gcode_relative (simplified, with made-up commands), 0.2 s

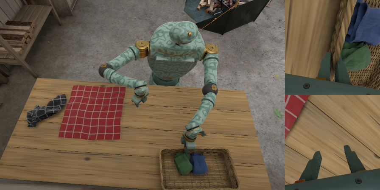R 502 -228 910, 0 -1 -100, -77 64 -1, 50. L 775 79 850, 36 2 -93, 93 7 36, 10. Base. Camera 978 -192 1900, -48 -2 -88, -6 100 1

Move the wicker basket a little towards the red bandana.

T2 G91 G1 X0.0 Y0.0 Z0.0 A0.0 B0.0 C0.0 S7.6
